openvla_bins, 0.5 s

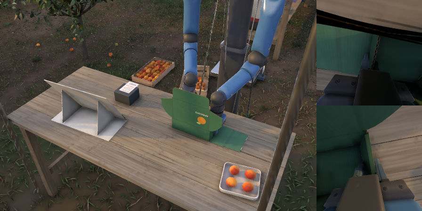R 125 60 1684, -24 92 32, -85 -36 39, 33. L 310 142 1608, 4 79 61, -85 -29 43, 7. Base. Camera 1120, -3 -79 -61

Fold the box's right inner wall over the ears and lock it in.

121 124 130 129 127 129 38 128 128 128 128 128 128 16 128 128 128
